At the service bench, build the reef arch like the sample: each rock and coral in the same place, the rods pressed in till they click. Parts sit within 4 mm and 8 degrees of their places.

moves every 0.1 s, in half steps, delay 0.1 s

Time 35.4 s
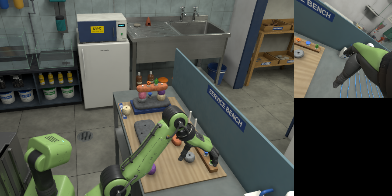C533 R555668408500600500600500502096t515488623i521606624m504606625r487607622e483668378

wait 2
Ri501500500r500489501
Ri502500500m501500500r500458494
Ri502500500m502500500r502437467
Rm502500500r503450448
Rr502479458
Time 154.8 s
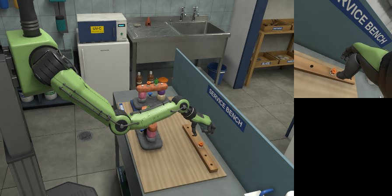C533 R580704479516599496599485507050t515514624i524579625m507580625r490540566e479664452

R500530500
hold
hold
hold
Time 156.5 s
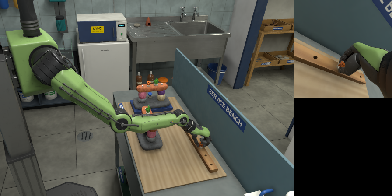C533 R580717479516599497598484510012t514532624i524557625m506559624r490540564e479663454

Rt502512497i499493498m500495499r500500497
Rr500500497
Rt502512497i498492498r500500497
hold
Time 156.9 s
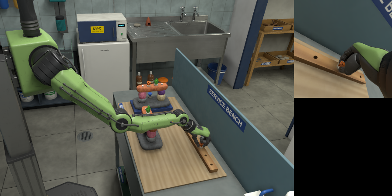C533 R580717479516599497598484510010t514532624i525557626m506558625r490540560e479663454

Rt502514496i498492497r500501497
R500498500
R500482500m499496498
R500462500500502500500t503515495r500501499
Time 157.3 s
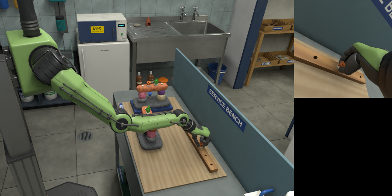C533 R580716479516599496598484510010t514532624i524557626m506557625r490541557e479664453

R500448500500504500500m500495498
R494448501500504500500t503516495i498491497m500495498r500502499
R474454508
R451460515500498500500i497490496
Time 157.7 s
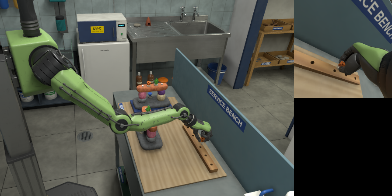C533 R579706479516599496598484508009t515533624i525557626m506557624r490543556e478665451

R429462521500496500500t503516495m500494497
R416460524500494500500
R409460526499492502500i498489496
R408460528499490502500
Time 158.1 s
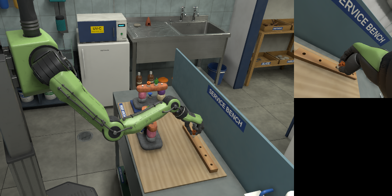C533 R564698483517599497598484511009t515533624i524557626m506557624r490543556e468673446

R405460528500490500500
R405460528502488501500
R407460530500486503500
R407458530499484502500
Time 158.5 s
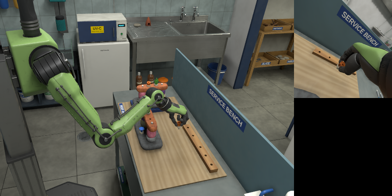C533 R545689488517599498597484519009t515533624i524557626m506557624r490543556e459679445

R406458531499482502500
R407460530500482503500
R410466529500480503500
R418476525500480500500
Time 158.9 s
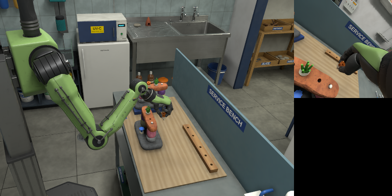C533 R525680494517599500594484530009t515533624i524557626m506557624r490543556e451683448

R444498518500484500500
R472522511
R491522506500496503500
Rt502516495m500495498
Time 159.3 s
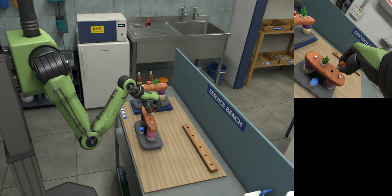C533 R515681497517599501591484539009t515533624i524557626m506557624r490543556e444685450

hold
hold
hold
hold
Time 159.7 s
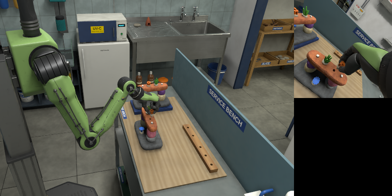C533 R515681497516599501591485539009t515533624i524557626m507557624r490543556e444685450

R493506502500498500500
R489512504500496500500
R489516504
R493514502500498500500
R499514502
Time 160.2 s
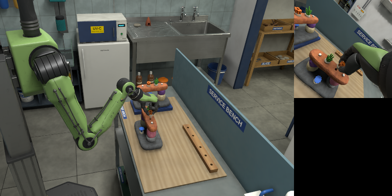C533 R513684497516599502590485541009t515533624i524557626m507557624r490543556e441686449

R504512501
R503512500
R500512500
hold
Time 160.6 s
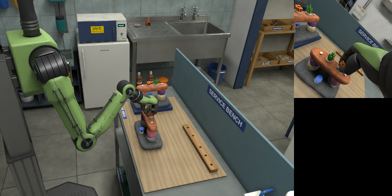C533 R514686497516599502590485541009t515533624i524557626m507557624r490543556e440687449

R502504501
hold
hold
R500508500t502512496i498492497m499496498
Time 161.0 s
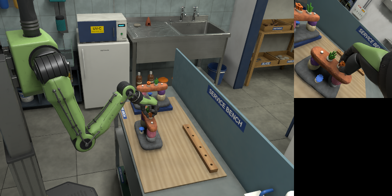C533 R514687498516599502590485542009t515533624i524557626m507557624r490543556e439687448

R500516500t501504499i499497499m500499499
Rt500499500i500501500m500501500
Rt500498500i500502500m501502500
R499500502500500500500t500497500i500503500m500503500
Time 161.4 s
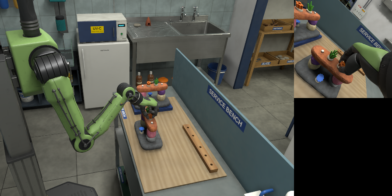C533 R514689497516599502590485542011t514532624i525558626m506558624r490543556e438687448

R499496502t500496500i500504500m500504500
R500482500t501487500i500514499m500514500r500498504
R500462500t501481500i499521500m500521501r500497506
R500436497502504497500t500483500i499520500m500520501r500498507
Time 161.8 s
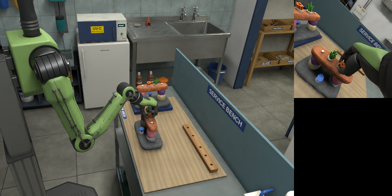C533 R514687498516599502590485541030t515523624i525568625m507568624r490542558e440686449

R502420494504506495500t500490500r500499506
R505434486510508487500
R506460479516510479500
R504480478516508479500r500500501
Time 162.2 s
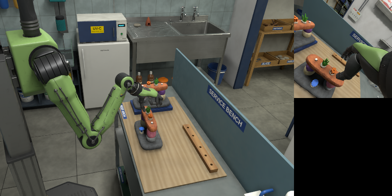C533 R515673496523597506590476536060t515509624i524584626m507584625r490540565e445685446

R502486484511504486500r500500501
R502494494504502491500
hold
R502500501500500500500
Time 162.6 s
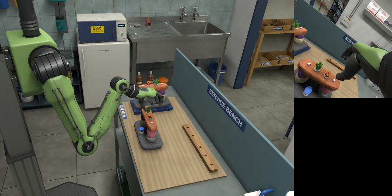C533 R515670493532594512588466532060t515509624i524584626m507584625r490540566e443685441

hold
hold
hold
hold
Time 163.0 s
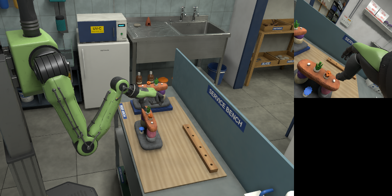C533 R515670493532594512589466531060t515509624i524584626m507584625r490540566e444685441

hold
hold
hold
hold
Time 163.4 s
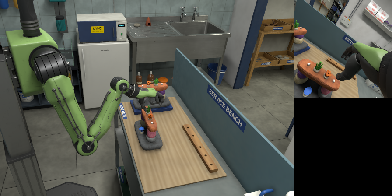C533 R516670493532594511589466531060t515509624i524584626m507584625r490540566e444685441

hold
hold
hold
hold
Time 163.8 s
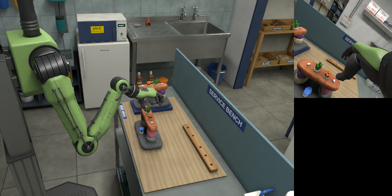C533 R516670493532594511589466531060t515509624i524584626m507584625r490540566e444685441

done
